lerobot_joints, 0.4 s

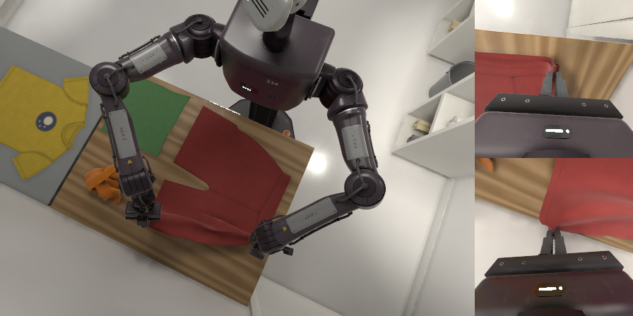R joints 101 35 -112 79 -56 -10 111, 686 -207 983, 50 -2 -87, -34 91 -22, 4. L joints 102 31 -119 79 -65 9 47, 589 202 921, 11 0 -99, 99 -4 11, 6. Torso joints 753. Base. Camera 521 82 2011, -18 -7 -98, -39 92 0
{"right_j1.pos": 101.2, "right_j2.pos": 34.7, "right_j3.pos": -111.9, "right_j4.pos": 79.0, "right_j5.pos": -55.5, "right_j6.pos": -10.1, "right_j7.pos": 110.6, "right_grip.pos": 4, "left_j1.pos": 101.5, "left_j2.pos": 31.1, "left_j3.pos": -118.9, "left_j4.pos": 79.1, "left_j5.pos": -64.7, "left_j6.pos": 9.1, "left_j7.pos": 47.0, "left_grip.pos": 5, "t1.pos": 753.1, "forward.pos": 0.0, "left.pos": 0.0, "turn_left.pos": 0.0}

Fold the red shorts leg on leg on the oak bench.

{"right_j1.pos": 107.5, "right_j2.pos": 39.4, "right_j3.pos": -112.0, "right_j4.pos": 89.5, "right_j5.pos": -60.5, "right_j6.pos": -10.1, "right_j7.pos": 103.1, "right_grip.pos": 1, "left_j1.pos": 104.2, "left_j2.pos": 35.8, "left_j3.pos": -117.6, "left_j4.pos": 87.9, "left_j5.pos": -65.3, "left_j6.pos": 5.1, "left_j7.pos": 50.1, "left_grip.pos": 6, "t1.pos": 753.3, "forward.pos": 0.1, "left.pos": 0.0, "turn_left.pos": 0.0}
